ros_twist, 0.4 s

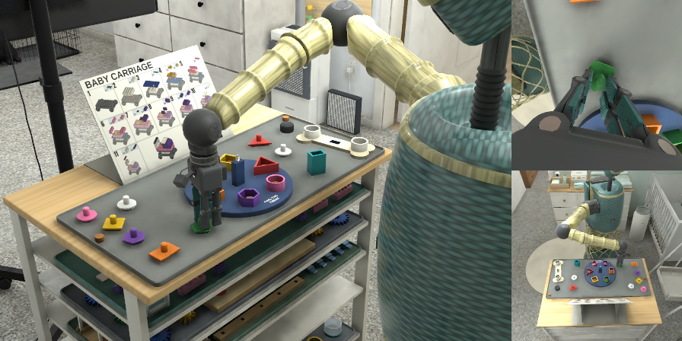R 643 -101 39, 0 0 -100, 79 -61 0, 24. Base. Camera -17 1060 871, 37 -80 -47, -91 -41 -2

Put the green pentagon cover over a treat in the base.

twist: {linear: {x: -0.001, y: -0.001, z: 0.012}, angular: {x: 0.00, y: 0.00, z: 0.00}}
gripper: {position: 0.000}
cmd_vel: {linear: {x: 0.000, y: 0.000}, angular: {z: 0.000}}
